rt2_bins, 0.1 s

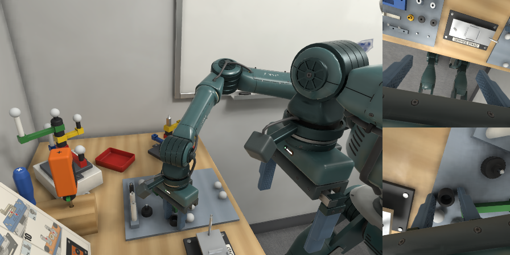R 520 -165 23, 1 0 -100, 50 -87 0, 38. L 414 78 271, 0 0 -100, 0 -100 0, 110. Base. Camera 645 306 555, -28 -84 -47, -96 29 5

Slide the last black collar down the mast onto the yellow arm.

0 128 128 128 128 128 128 254 128 128 128 128 128 128 0 128 128 128
